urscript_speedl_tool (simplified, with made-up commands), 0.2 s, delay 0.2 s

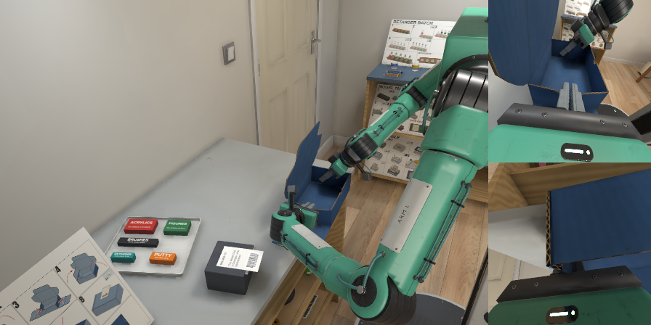R 240 799 1183, -57 76 31, -47 0 -88, 9. L 156 769 975, 48 33 82, 86 3 -51, 5. Base. Camera 1649, -4 52 86, 100 7 0

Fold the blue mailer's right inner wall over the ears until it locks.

right: speedl(in_tool([0.005, 0.001, 0.003, 0.00, -0.01, 0.02]), a=5)
right: rq_move(227)
left: speedl(in_tool([0.000, 0.000, 0.000, 0.00, 0.00, 0.00]), a=5)
left: rq_move(237)
set_base([0.000, 0.000, 0.00])
